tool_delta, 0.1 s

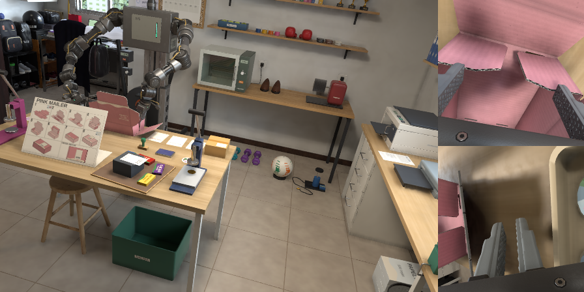R -804 871 2123, 55 71 -45, -77 63 6, 14. L -413 827 2020, -26 97 3, -20 -2 -98, 100. Base. Camera 914, 5 42 90, 99 -13 0

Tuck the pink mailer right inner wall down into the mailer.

R503488532497506515500 L503498509499500500501 B500500500
